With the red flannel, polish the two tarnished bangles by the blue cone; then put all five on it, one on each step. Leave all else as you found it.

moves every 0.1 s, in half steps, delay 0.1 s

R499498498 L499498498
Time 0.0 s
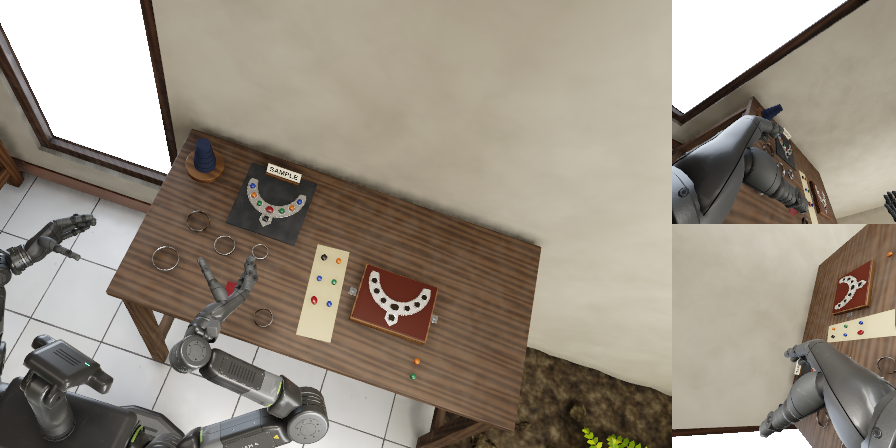C562 R486815382478493597590536523096t515488623i521606624m504606625r487607622l472604602e536847306 L392865415599489494492490401096t515512623i521394624m504394625r487393622l472396602e325933351

hold
Ri501500500r500489501l500498501
Ri502500500m501500500r500458494l502476507
Ri502500500m502500500r502437467l506446496
Rm502500500r503449447l507439468
Rr502477457l505461455
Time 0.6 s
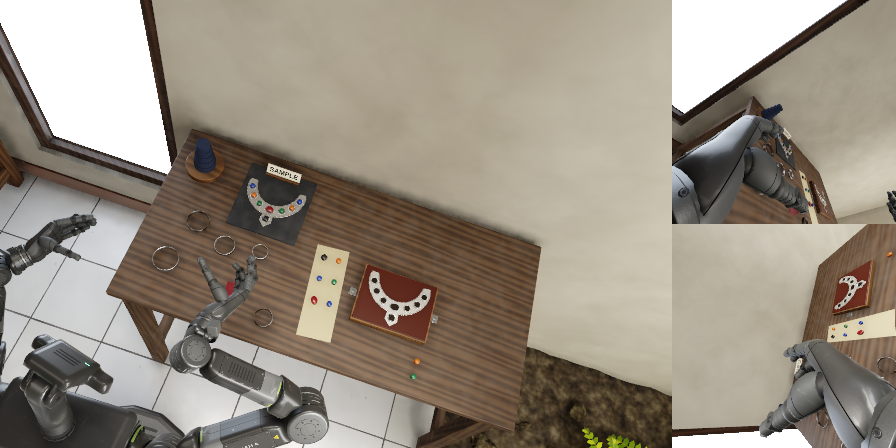C562 R487815382478493597590536523096t515488623i523605624m505606625r488563614l474577609e536847306 L392865415599489493492490401096t515512623i521394624m504394625r487393622l472396602e325933351

Rl501489465
Rr500500496l500500486
Rr500500498 Lt504500500i500501500m500496499r500501500l500501500
Rr500500498l501500498 Lt506487501m500483495r500510501l500511505
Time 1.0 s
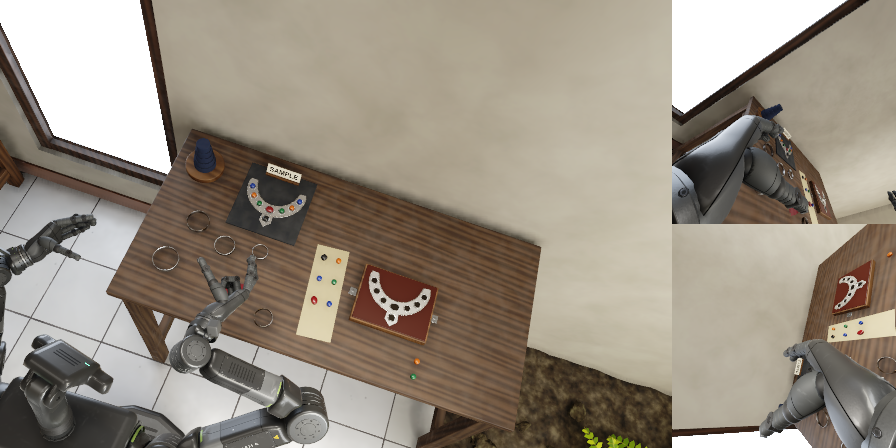C562 R487815382478493597590536523096t515488623i523606624m506606625r490540571l478538564e536847306 L392865415599489493492490401096t515512623i521394624m504394625r487393622l472396602e325933351

Rr500500498 Li500502500m500482494r499518503l497515507
Rr500500498l501500498 Lt502489501i500505501m501483494r497518502l496516506
Rr500500498l500500498 Li500506501m501483491r497518501l497516504
Li500506501m500485492r499518499l498516503
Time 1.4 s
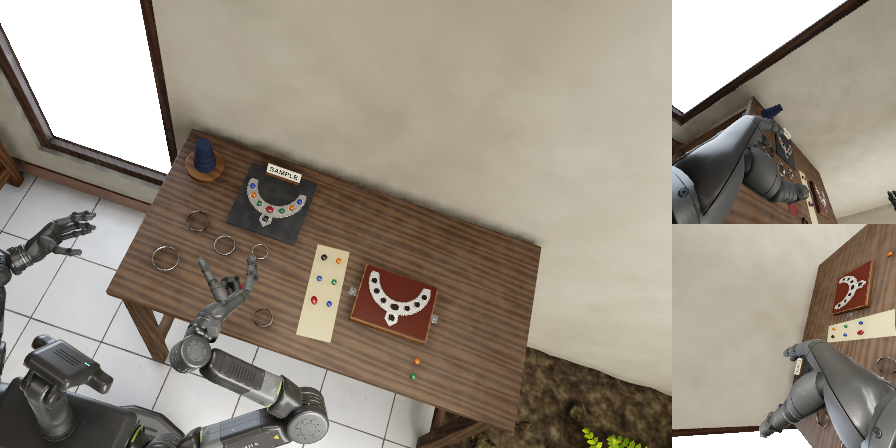C562 R487815382478493597590536523096t515488623i523606624m506606625r490540568l479538561e536847306 L392865415599489493492490401096t521499624i521398625m504375620r486409624l469410609e325933351

Rl500501499 Li500505501m500488493r501517498l500516501
Rr500501499 Li500505500m500492495r502517497l503515500
Li500504500m500494496r502516495l505514499
Li500504500m500495497r502516494l506514498
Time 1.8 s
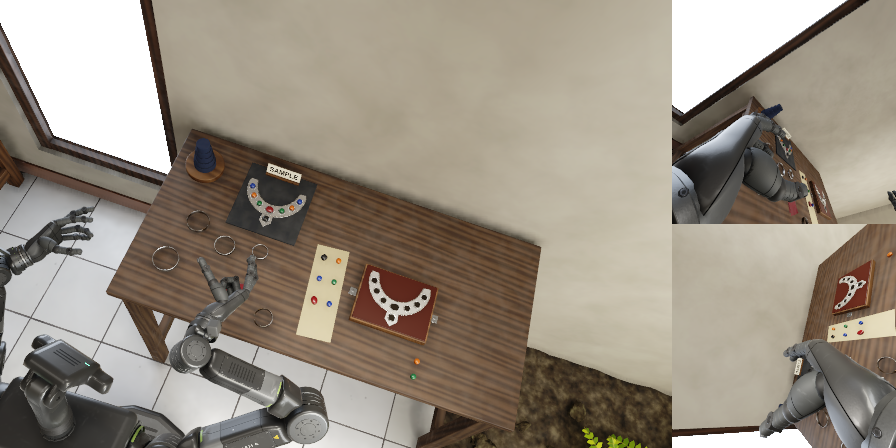C562 R487815382478493597590536523096t515488623i523606624m506606625r490540567l479539560e536847306 L392865415599489493492490401096t521498625i521405626m504359611r486431622l468431611e325933351

Lm500496498r502515493l505513497
Li500502500m500496498r502514492l505513496
Lm500496497r502513491l505513495
Lm500495496r502512490l505512494
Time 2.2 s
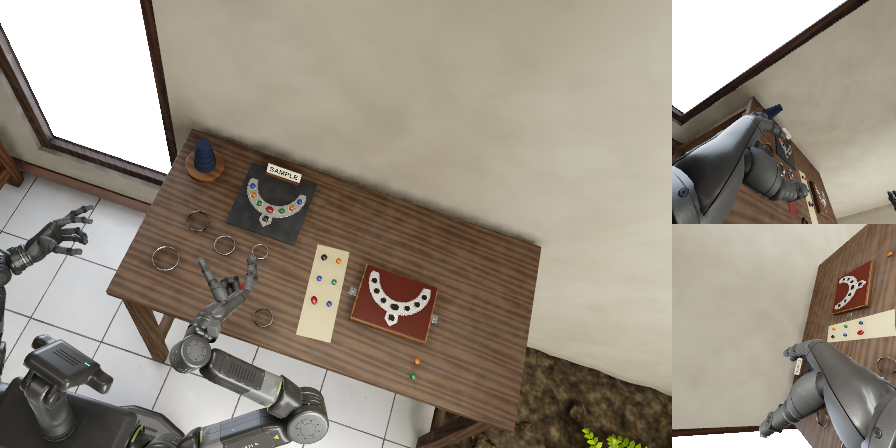C562 R487815382478493597590536523096t515488623i523606624m506606625r490540566l479539560e536847306 L392865415599489493492490401096t521498625i521409626m504352607r488451614l475448608e325933351

Lm500496496r501512490l505512493
Lr501511489l505511492
L497496497r501510488l504509492
Lr501509488l504506493
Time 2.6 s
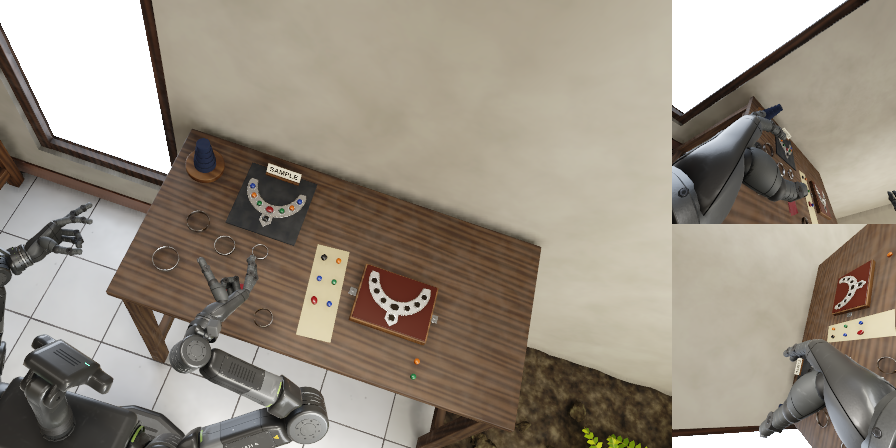C562 R487815382478493597590536523096t515488623i523606624m506606625r490540566l479539560e536847306 L392865415599489493492490401096t521498625i521409626m504347602r490467601l480464600e325933351

Lr501508488l503504495
Lr501505489l503502495
Lr501502492l503501496
Lr500500494l503500496
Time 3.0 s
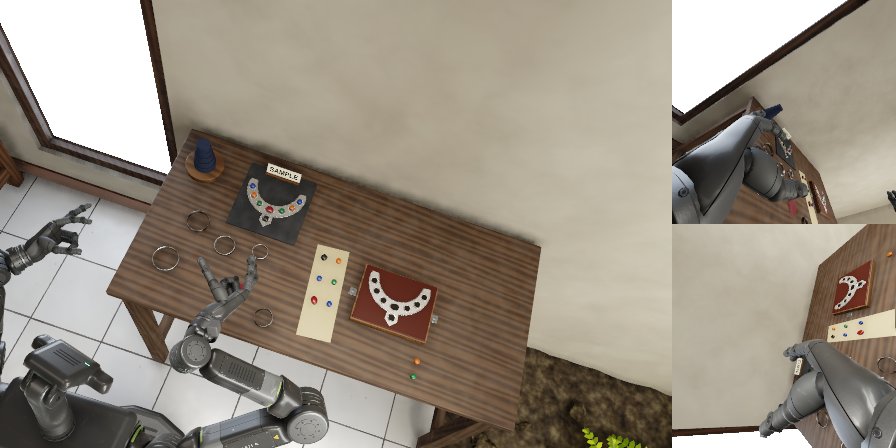C562 R487815382478493597590536523096t515488623i523606624m506606625r490540566l479539560e536847306 L391865415599489493492490401096t521498625i521409626m504347602r492476587l481471592e325933351

R497496497 L499496498r500500494l503500496
R496488495e499496504 L499488496r500500494l503500496e493488498
R498474492502500499500e497490505 L498474494502500499500r500499494l503500496e484472494
R498462492e494480502 L498460494r500499495l503500495e480456489
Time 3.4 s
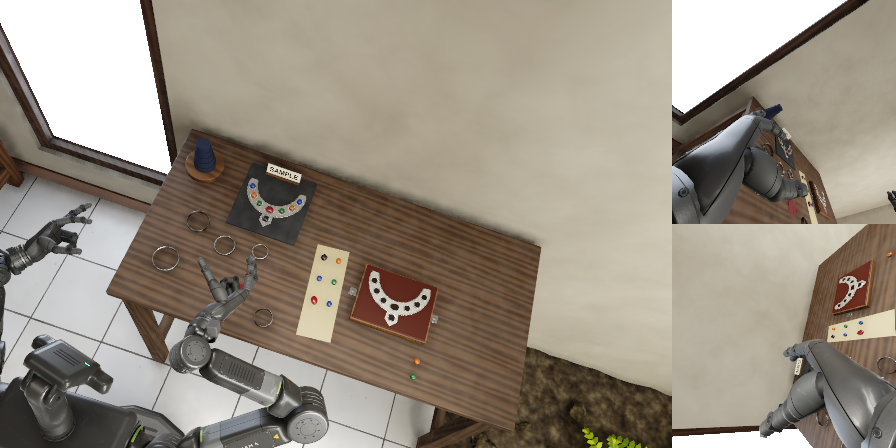C562 R486815382478493597590536523096t515488623i523606624m506606625r490540566l479539560e535846306 L392864415599489493492490401096t521498625i521409626m504347602r492476579l482473586e325932351

R498452492e494470500 L496452495r499498495l502500495e482444488
R496444495e492462500 L497444497r499498495l502500495e485436492
R499440498e489458499 L499442498500500500500r499498496l502500495e486436495
R500448500e493460496 L500448500r499498496l502499495e490442492
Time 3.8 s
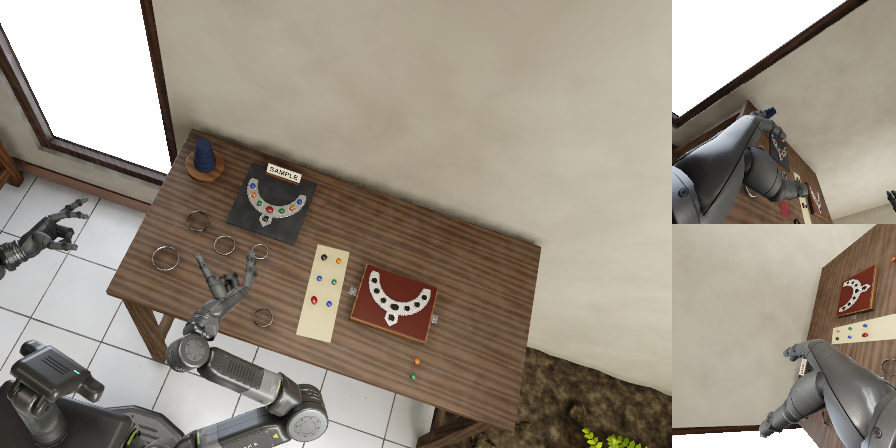C562 R486805381478492597590536524096t515488623i523606624m506606625r490540566l479539560e534840306 L391855414599489493492491401096t521498625i521409626m504347602r492474572l482473580e321921349

R498454501e494462493 L500456500r499497496l502499495e493446489
R499456498e493462491 L499456498r499497496l502499495e495448489
R499458498e495462491 L499458498r500497496l502499495e495448489
R499458498e495462491 L499458498r500497496l502499495e495448489
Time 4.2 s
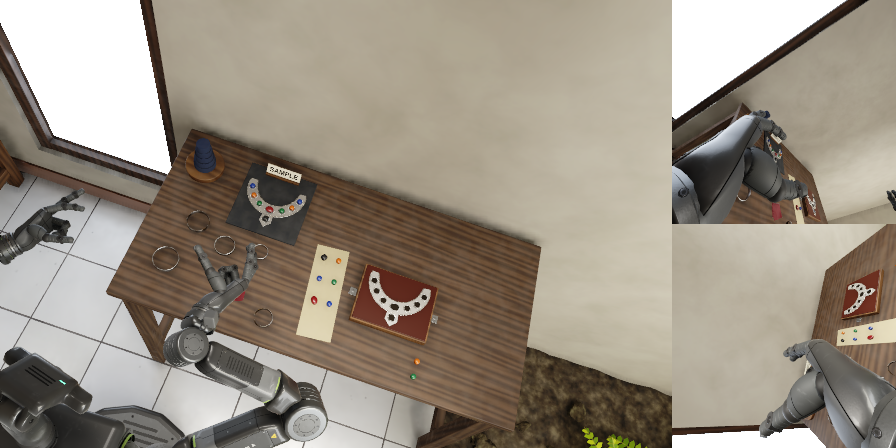C562 R486795381478492597590536523096t515488623i523606624m506606625r490540566l479539560e533832305 L391845414599489493492491401096t521498625i521409626m504347602r491470567l482473574e319910348

R499456498e494462493 L498456501r499497497l502499495e495448491
R500456500e494462493 L498456501r499497497l501499495e494448493
R500456500e495462495 L500456500r499497497l501498496e494448493
R498458501e495462495 L500458500r499496497l501498496e495450491
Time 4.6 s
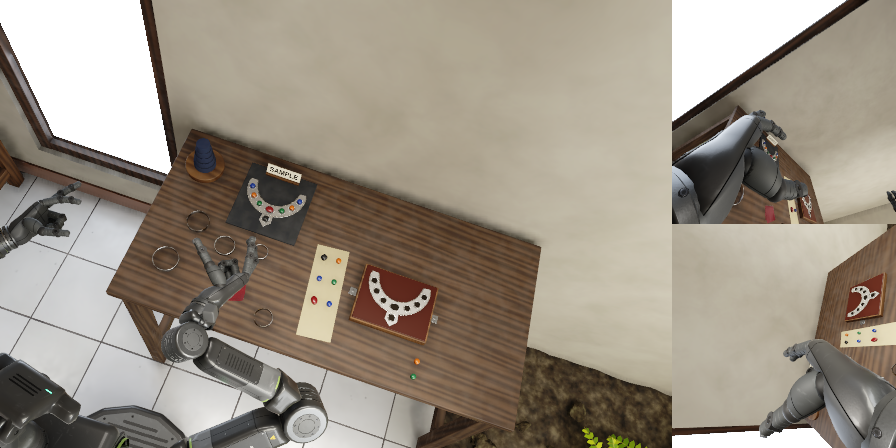C562 R486786381478492597590536523096t515488623i523606624m506606625r490540566l479539560e531824304 L391836414599489493492491401096t521498625i521409626m504347602r491466562l482472568e318899346

R498456501e495462495 L499456498l501498496e496448493
R500458500e495462495 L499458498l500498496e494450493
R500458500e495464497 L500460500l500498496e495450495
R500458500e496466499 L501460502498500501500l500498496e495452495
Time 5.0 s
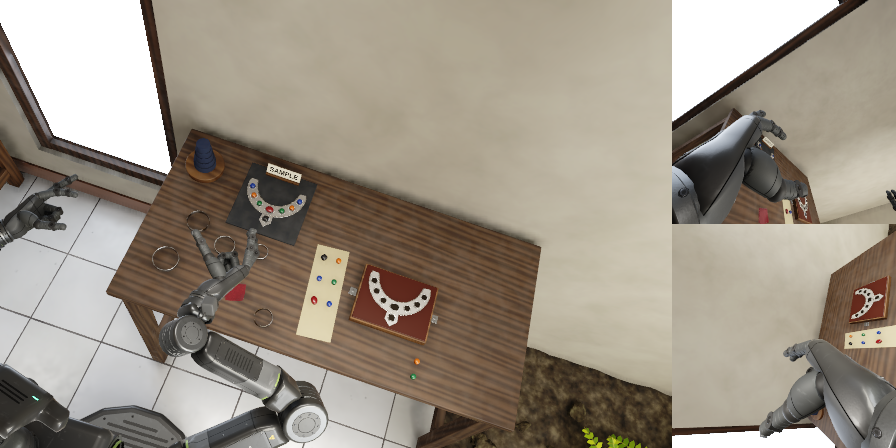C562 R486778382478492597590536523096t515488623i523606624m506606625r490540566l479539560e530816303 L391827414599489493492491401096t521498625i521409626m504347602r490463558l481469563e317889344

R501462502e496468499 L500462500l500498496e494452493
R501470502e497472497 L498470501l500497497e492456488
R500482500 L500482500l500497497e493470489
R500494500498500501500 L500494500l500497497e495486495
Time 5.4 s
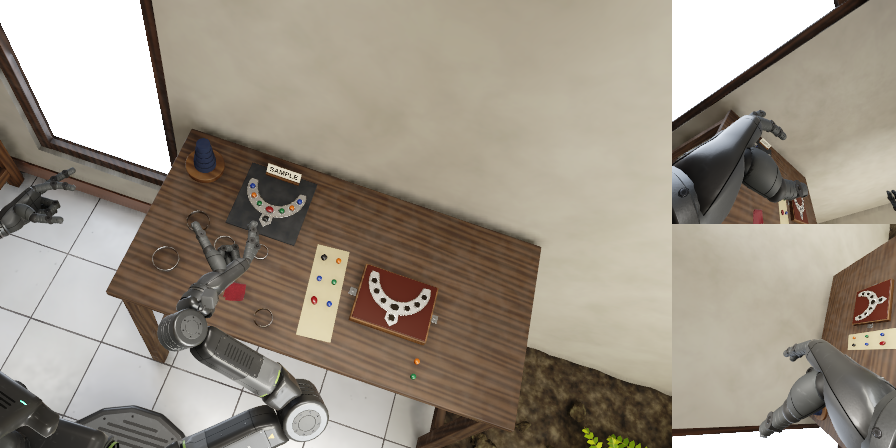C562 R486770382478492597590536523096t515488623i523606624m506606625r490540566l479539560e530810302 L391820414599489493492490401096t521498625i521409626m504347602r490462558l480466558e316879343

Ll500497497
hold
hold
hold
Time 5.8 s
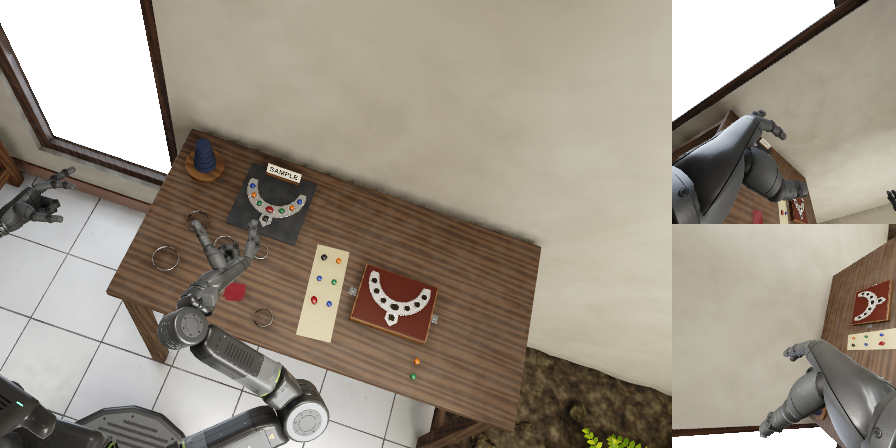C562 R487770383478493597590536523096t515488623i523606624m506606625r490540566l479539560e530809302 L392820415599489493492490401096t521498625i521409626m504347602r490462559l479463555e315877342

hold
B504496497
B514489491
R504500501 B525480485
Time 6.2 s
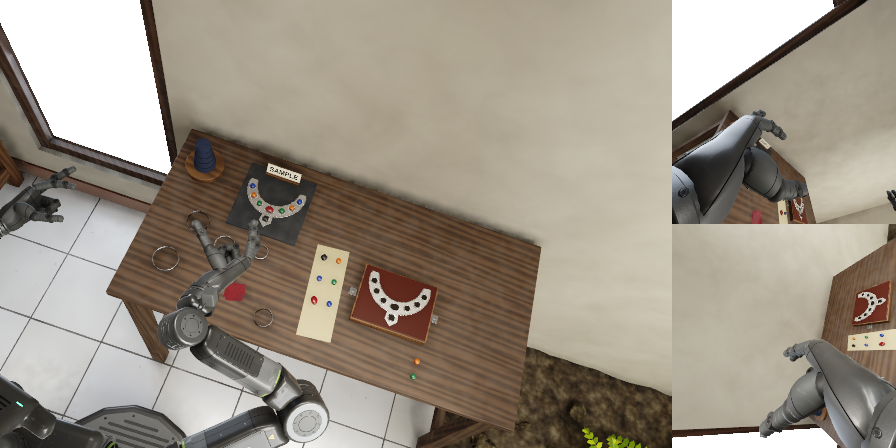C562 R487769382479493597591536522096t515488623i523606624m506606625r490540566l479539560e530809302 L393820415599489493491490401096t521498625i521409626m504347602r490462559l479463555e316877343

B534471479
B541465475
B544462472
B545461472
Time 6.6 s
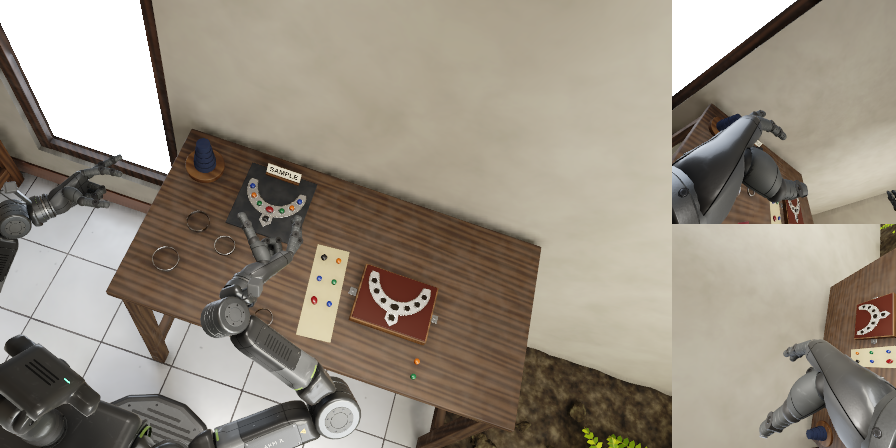C562 R513770388485493599592537516096t515488623i523606624m506606625r490540566l479539560e547809304 L420820428598489486485490402096t521498625i521409626m504347602r490462559l479463555e335877358

B543463473
B537468476
B529475480
B520483487
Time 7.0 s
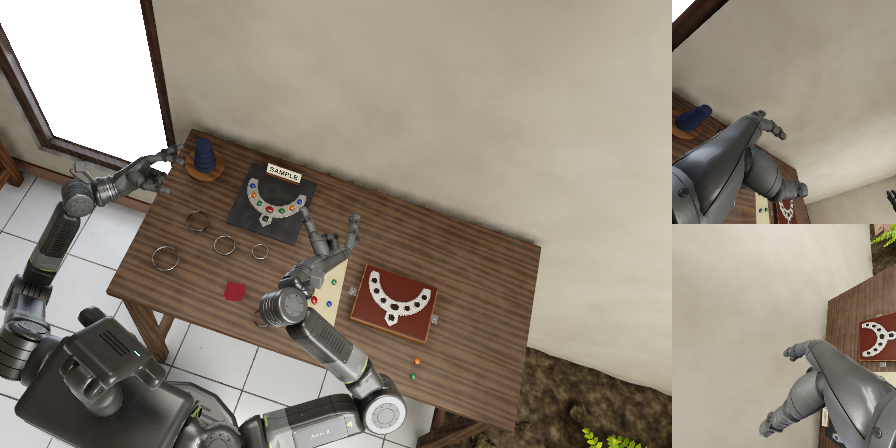C562 R541771392493493600593537509096t515488623i523606624m506606625r490540566l479539560e569809306 L452820439597489478477490403096t521498625i521409626m504347602r490462559l479463555e362877377

B509492494
hold
hold
hold
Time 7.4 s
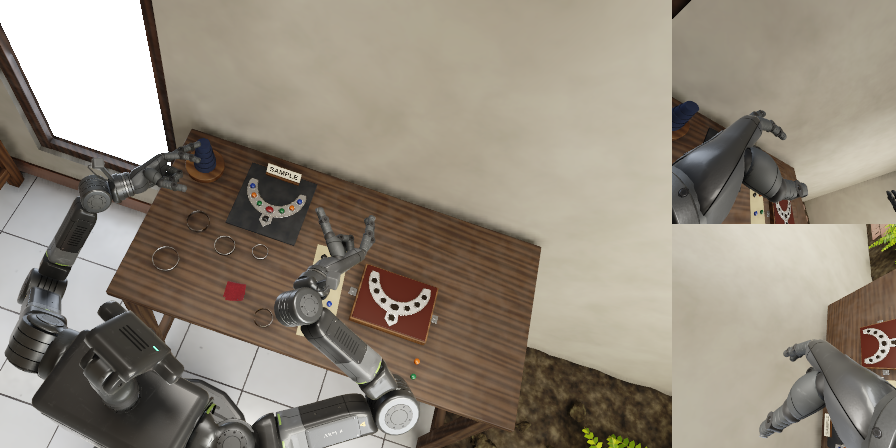C562 R546770392495493600593536508096t515488623i523606624m506606625r490540566l479539560e575808306 L458820440597489477475490404096t521498625i521409626m504347602r490462559l479463555e370877381

hold
hold
hold
hold
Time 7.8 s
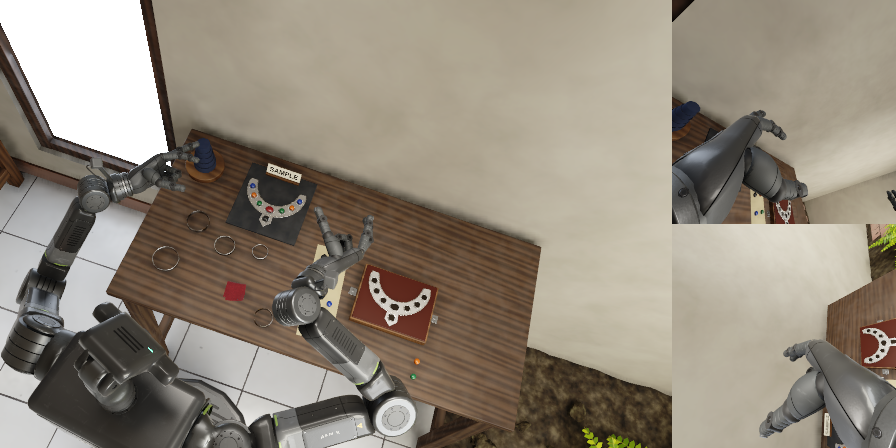C562 R546770392495493600593536507096t515488623i523606624m506606625r490540566l479539560e575809306 L458820440597489477476490404096t521498625i521409626m504347602r490462559l479463555e370877381

hold
hold
R498498499
R495502504501496502500
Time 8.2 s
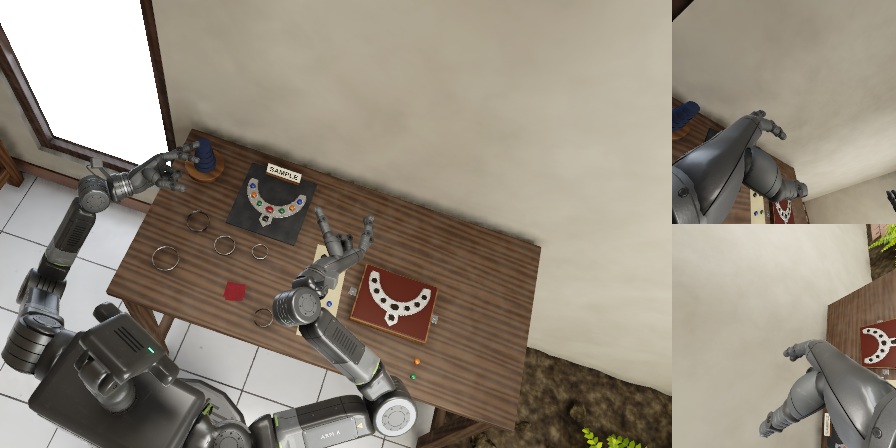C562 R546770392495493600593536507096t515488623i523606624m506606625r490540566l479539560e575809306 L458820440597489477475490404096t521498625i521409626m504347602r490462559l479463555e371877381

R486508508500492506500
R476514511501486512500e499506502
R465520516500480516500e501506498
R457526518499476521500e500510500
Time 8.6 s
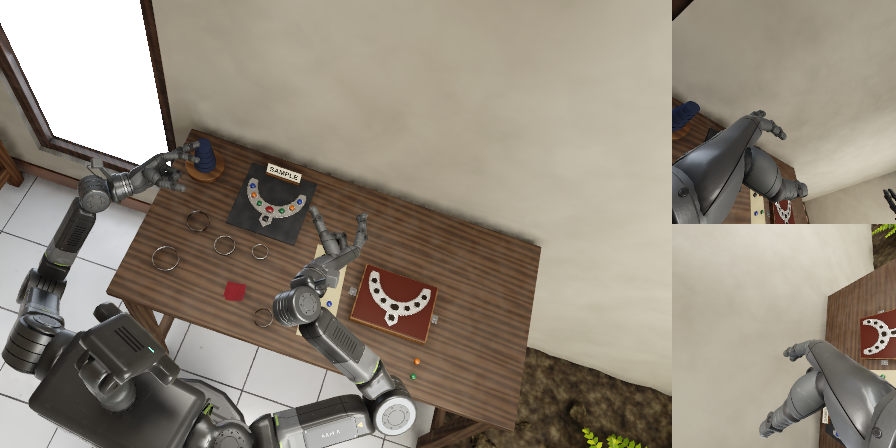C562 R542772394488492599590542514096t515488623i523606624m506606625r490540566l479539560e575810306 L458820440597489477476490404096t521498625i521409626m504347602r490462559l479463555e370877381

R447530519499470525500e501512498
R436534517499466534500e501514498
R428540516498464540500e501518498
R418540510496460547500e500520500
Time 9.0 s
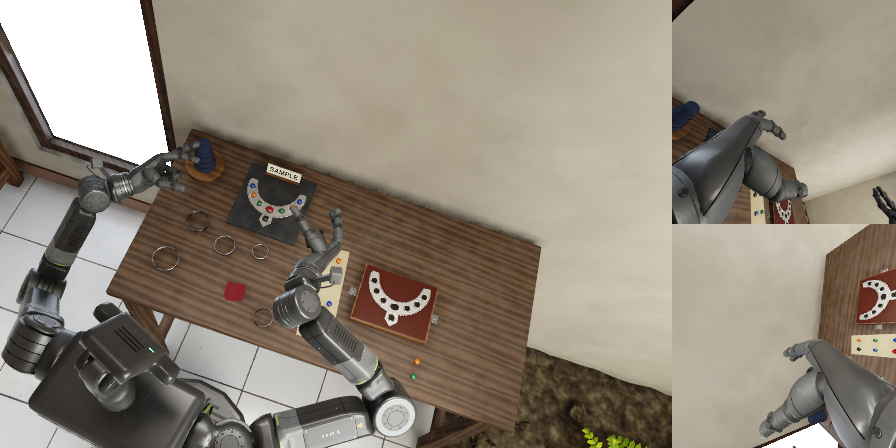C562 R530779398470489595575559531096t515488623i523606624m506606625r490540566l479539560e575812306 L458820440597489477476490404096t521498625i521409626m504347602r490462559l479463555e370877381

R412538503494458554500e500524500
R407536494490456563500e501524496
R403530487489456572500e501526496
R402524477482456579500e501528496
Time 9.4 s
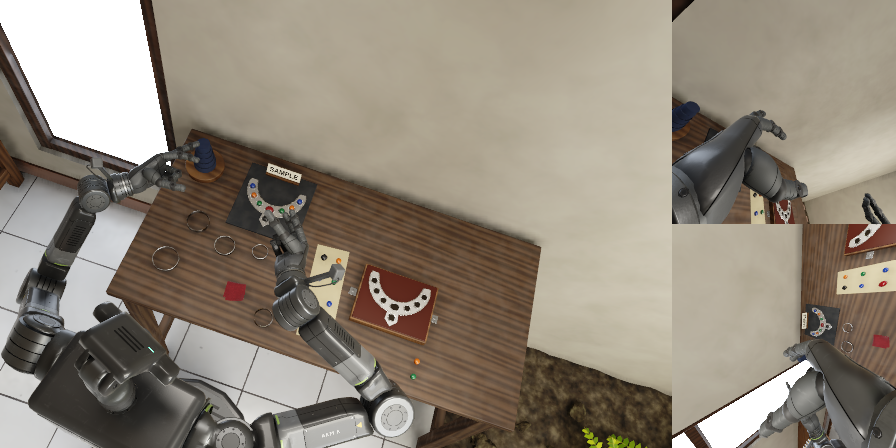C562 R511786398450476584534583544096t515488623i523606624m506606625r490540566l479539560e575816306 L458820440597489477476490404096t521498625i521409626m504347602r490462559l479463555e370877381

R404514468478454587500e499532496
R413502462473456592500e502534491
R424492457469458598500e498530492
R438480455462460604500e498534492
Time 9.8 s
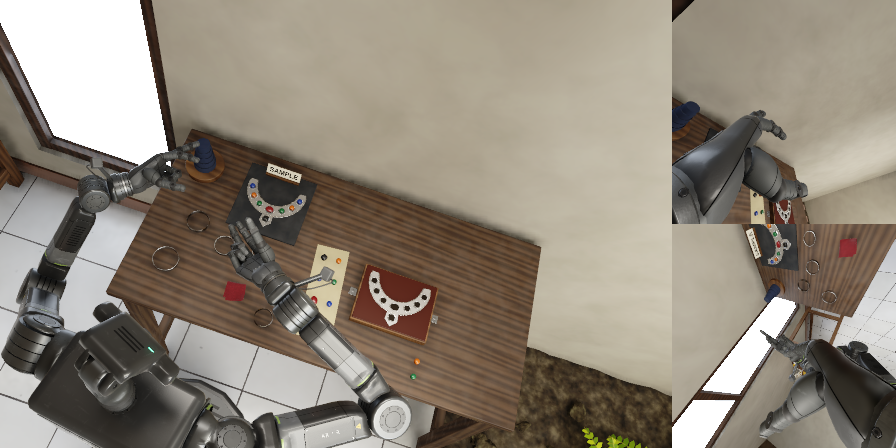C562 R492788391448457573466589529096t515488623i523606624m506606625r490540566l479539560e575822305 L458820440597489477476490404096t521498625i521409626m504347602r490462559l479463555e370877381

R453466457457460609500e498534492
R467454461456460612500e497532497
R479442470456460612500e494530508
R493436483455462610500
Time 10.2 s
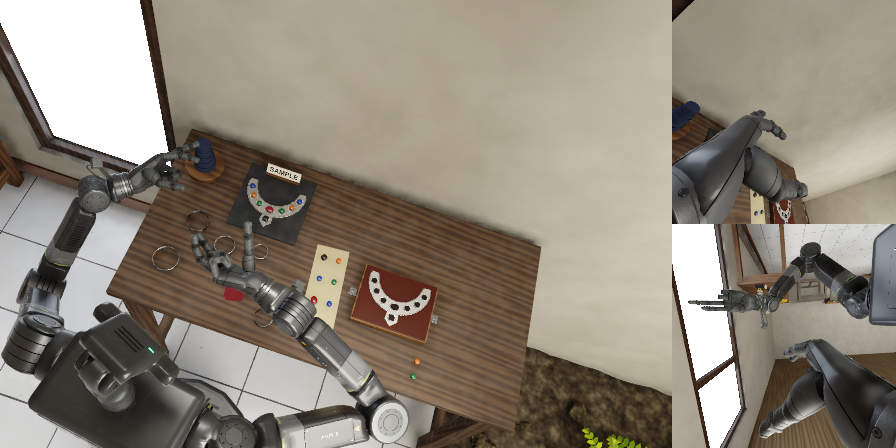C562 R484781383466446577410541489096t515488623i523606624m506606625r490540566l479539560e575828304 L458820440597489477475490404096t521498625i521409626m504347602r490462559l479463555e370877381

R510438499455466608500
R525448516452472606500e487526528
R539468535448478604500e487522528
R549492549441482601500e485524529
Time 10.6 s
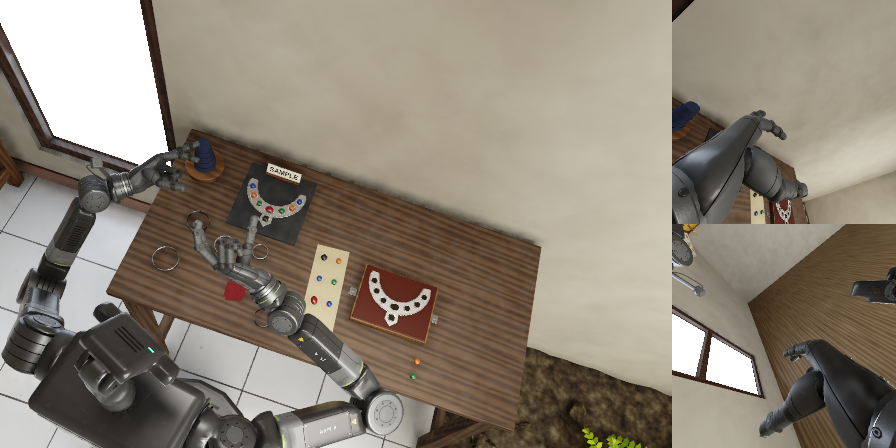C562 R488770385486456589413462468096t515488623i523606624m506606625r490540566l479539560e573833308 L458820440597489477476490404096t521498625i521409626m504347602r490462559l479463555e370877382

R552520560438486598500
R549546565434492591500
R543572565430496586500
R533592559426500578500
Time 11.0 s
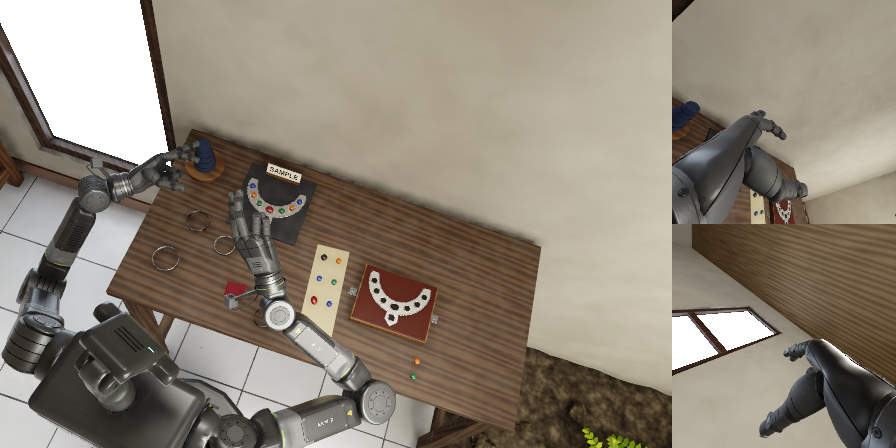C562 R498777398495495600461408493096t515488623i523606624m506606625r490540566l479539560e570838313 L458820440597489477476490404096t521498625i521409626m504347602r490462559l479463555e370877381

R522610550426504570500
R510622537426506562500
R499630521426506554500
R491632505425506545500
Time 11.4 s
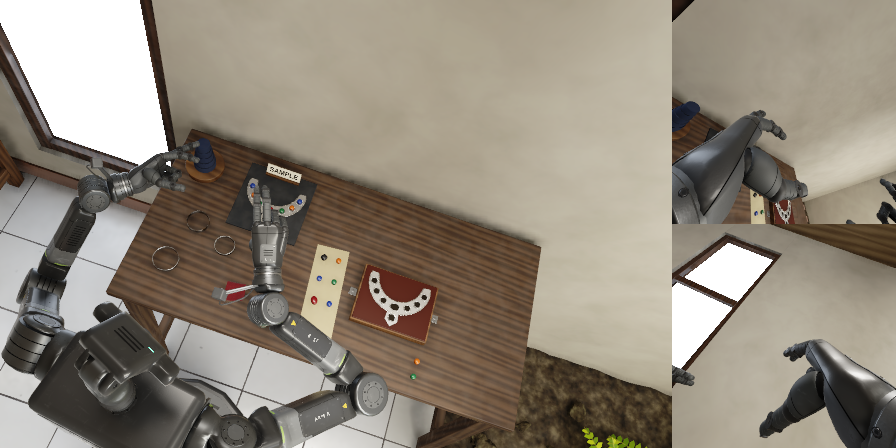C562 R502802408488542590508410543096t515488623i523606624m506606625r490540566l479539560e567842318 L458820440597489477476490404096t521498625i521409626m504347602r490462559l479463555e370877382

R484628488428508539500
R480620474432508531500
R478608465436506524500
R478596456440504516500
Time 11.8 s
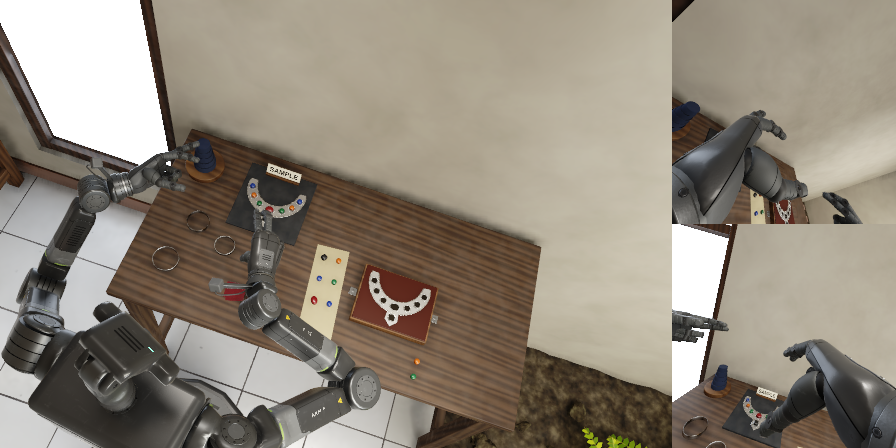C562 R498830404476576561530447579096t515488623i523606624m506606625r490540566l479539560e563846321 L458820440597489477476490404096t521498625i521409626m504347602r490462559l479463555e370877382

R477580452447502510500
R479566452454500506500
R480554456459498503500
R483542459465498499500
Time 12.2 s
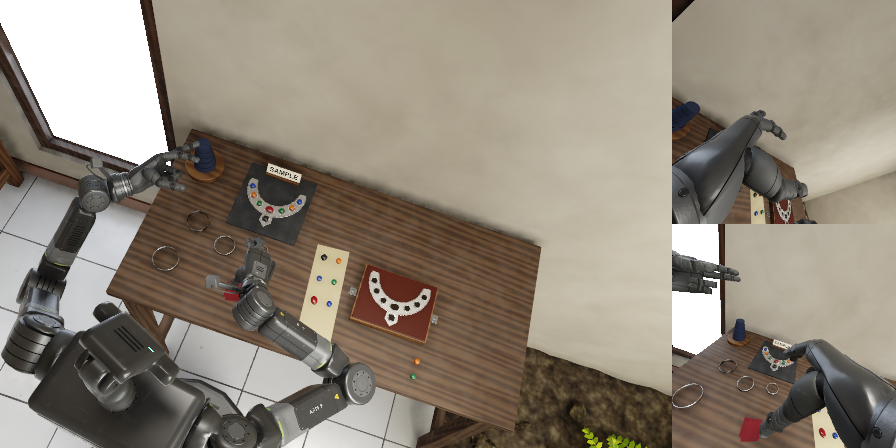C562 R493847394470590530534480592096t515488623i523606624m506606625r490540566l479539560e561848324 L458820440597489477476490404096t521498625i521409626m504347602r490462559l479463555e370877381

R486530464472496497500
R490522472479496498500
R492514479485498500500
R496508486492498500500
